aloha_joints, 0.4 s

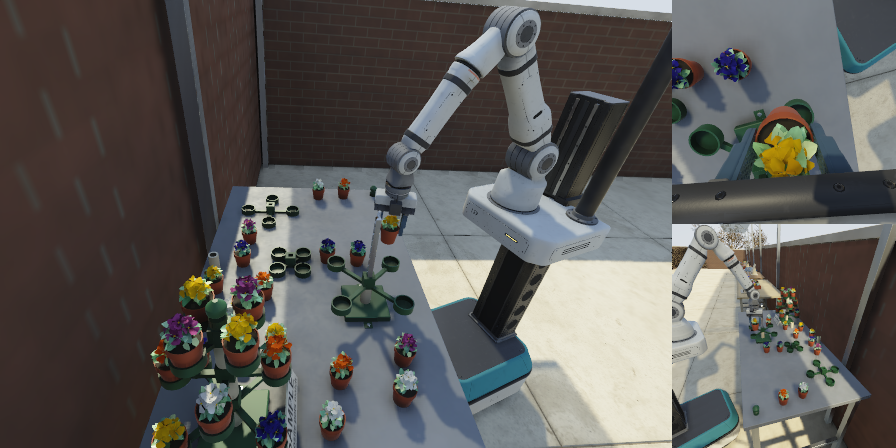R joints 4 30 118 -1 31 118, 518 -30 939, 0 -1 -100, -85 52 0, 54. Torso joints 561. Base. Camera 1048 650 1506, -38 -74 -55, -91 42 7
[0.062, 0.526, 2.067, -0.011, 0.549, 2.064, 0.49, 0.561, 0.000, 0.000, 0.000]

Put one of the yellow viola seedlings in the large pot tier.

[0.007, 0.604, 2.095, 0.006, 0.446, 2.078, 0.46, 0.562, 0.000, 0.000, 0.000]
